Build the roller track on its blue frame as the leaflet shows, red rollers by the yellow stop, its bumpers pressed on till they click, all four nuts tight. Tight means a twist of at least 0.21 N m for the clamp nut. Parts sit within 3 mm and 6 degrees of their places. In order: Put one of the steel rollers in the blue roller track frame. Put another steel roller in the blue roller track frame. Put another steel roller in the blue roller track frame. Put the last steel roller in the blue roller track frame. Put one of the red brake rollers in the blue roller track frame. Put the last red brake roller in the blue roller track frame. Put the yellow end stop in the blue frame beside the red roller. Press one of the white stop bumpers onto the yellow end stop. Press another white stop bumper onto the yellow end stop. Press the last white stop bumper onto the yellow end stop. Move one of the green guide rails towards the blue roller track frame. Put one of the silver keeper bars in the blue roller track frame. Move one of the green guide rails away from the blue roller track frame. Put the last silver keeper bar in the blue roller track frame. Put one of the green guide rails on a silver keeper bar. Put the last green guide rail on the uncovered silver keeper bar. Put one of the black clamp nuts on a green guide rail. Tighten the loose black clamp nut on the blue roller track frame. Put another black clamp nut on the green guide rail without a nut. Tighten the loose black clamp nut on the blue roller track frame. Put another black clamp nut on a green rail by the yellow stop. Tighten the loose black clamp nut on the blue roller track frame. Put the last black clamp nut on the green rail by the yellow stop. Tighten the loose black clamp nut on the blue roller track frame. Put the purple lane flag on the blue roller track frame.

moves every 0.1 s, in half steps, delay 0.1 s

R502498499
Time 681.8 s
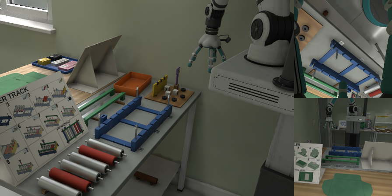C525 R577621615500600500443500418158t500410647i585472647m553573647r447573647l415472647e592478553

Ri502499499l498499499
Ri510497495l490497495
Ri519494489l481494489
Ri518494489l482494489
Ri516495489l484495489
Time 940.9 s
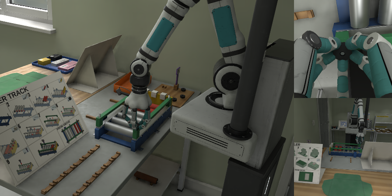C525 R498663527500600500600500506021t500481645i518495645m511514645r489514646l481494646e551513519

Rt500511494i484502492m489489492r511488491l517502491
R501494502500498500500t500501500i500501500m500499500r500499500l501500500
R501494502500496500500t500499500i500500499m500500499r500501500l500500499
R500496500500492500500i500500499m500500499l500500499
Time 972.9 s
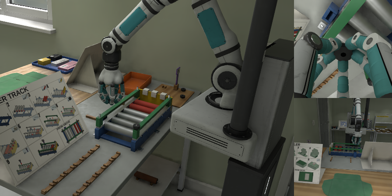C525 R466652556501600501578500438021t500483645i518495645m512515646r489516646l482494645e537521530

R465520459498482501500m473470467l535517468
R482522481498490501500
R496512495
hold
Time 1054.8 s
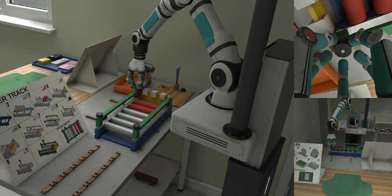C525 R495661627500600500400500508037t500473646i525492646m516521647r485521646l475491647e542533564

R502500499500394500500
R502498499502396499500
R502496499502396499500
R502498499500394500500
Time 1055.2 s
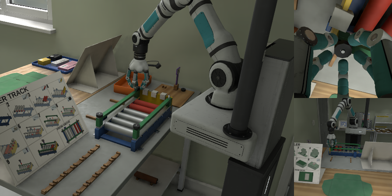C525 R495661627500600500424500435037t500473646i525492646m516521647r485521646l475491647e542534564

R502498499500394500500
R502498499500394500500
R502498499500394500500
R502500499500412500500
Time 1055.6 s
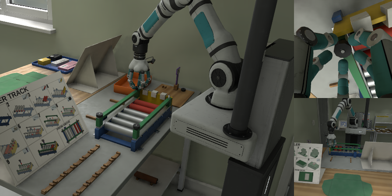C525 R495661627500600500492500400037t500473646i525492646m516521647r485521646l475491647e542534564

R502504499500440500500
R502504499500466500500
hold
hold
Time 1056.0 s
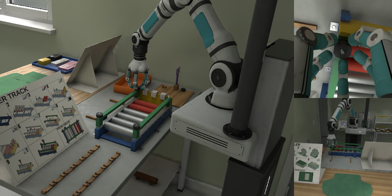C525 R495662627501600500538500407037t500473646i525492646m516521647r485521646l475491647e542534564

Rm499500500
Rt500503500i497501500m497497500r502497500l503502500
R503500500500502500500t500507500i496501500m497496500r502496500l505502500
R503500500500508500500t500507500i496501500m497495500r503496500
R502498499500518500500i495501500m497495500r503496500l505502500
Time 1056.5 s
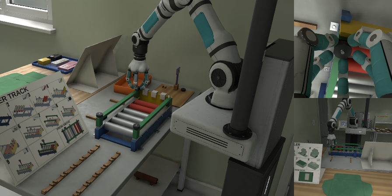C525 R495662627500600500540500408034t500475646i524493646m514520647r486520647l476492647e542534564

R502498499501552502500t500500501i496501500m497496500r503496500l501500500
R502498499501586502500t500499500i498501500m499499500r500500499
R502498499498604501500t500511494i486505492m490487491r508488492l516504491
R500498500498606501500t500523486i473510480m481476479r517476480l531508479
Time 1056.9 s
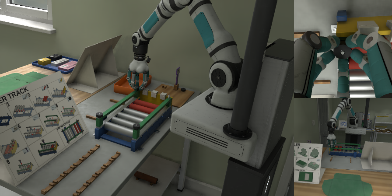C525 R495662627500600500504500400026t500478647i520493647m512516648r488517647l478494647e542534564

R501498502500606500500t500530480i464512470m476469468r522469471l539511468
R503496500502608499500t500530479i463511468m475469466r523468469l540510467
R502496499500608500500l540508467
R502496499500606500500m474469466
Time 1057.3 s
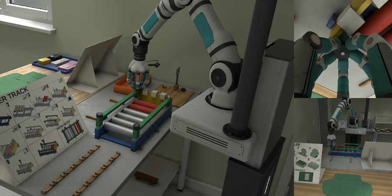C525 R495662627500600500440500420021t500482646i518495645m512514646r489516645l481496646e542534564

R503496500500606500500
R503494500500608500500
R503494500500608500500
R503494500500606500500l540507467
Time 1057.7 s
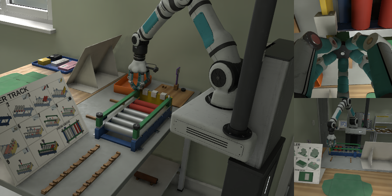C525 R495663627500600500401500487021t500481646i518495645m512514646r489515645l481496646e542534564

R503494500501606502500
R503494500501608502500
R503494500500608500500i463509469m473470467l540506468
R503494500500606500500
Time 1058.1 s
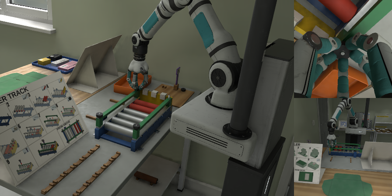C525 R495663627500600501428500569021t500481646i518495645m512514646r489515645l481496646e542534564

R504494499500606500500
R504494499500608500500
R503494498500608500500
R503494498501608502500
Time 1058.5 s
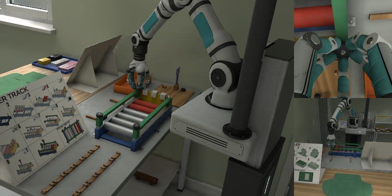C525 R495663627501600500499500600021t500481646i518495645m512513646r490515645l481496646e542534564

R503494498501608502500m472471466r521469470l540504468
R502494499500608500500
R502494499500608500500m469473466r519468471l540501468
R502494499500608500500i463513468m468474466r517468471l540499468
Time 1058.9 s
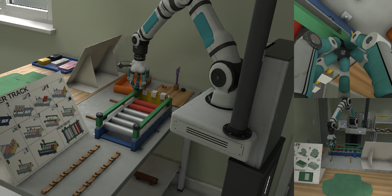C525 R495663627500600500570500571021t500481646i518492645m515512646r493516645l481498645e542534564

R501494502500608500500
R501494502500610500500i465517469m464477466r512465472l537504470
R504494499502608499500t501528479i470520472m463481468r509463472l539502469
R506492498502578499500t501527480i474523474m461485470r505461472l541494469
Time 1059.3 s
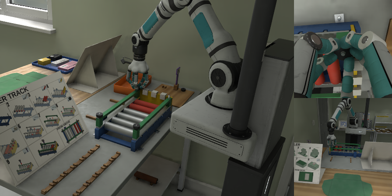C525 R494663627500600499599500511021t500483645i512487644m518506644r499519644l482497645e542534564

R506492498502536499500t501526481i478525476m461491474r500460473l541485470
Rt501526481i479527477m462503483r495458474l540480471
Rt502525482i481529478m462506485r492458475l540476471
R507492499500502500500t502525482i482530478m462507486r490457475l539475472
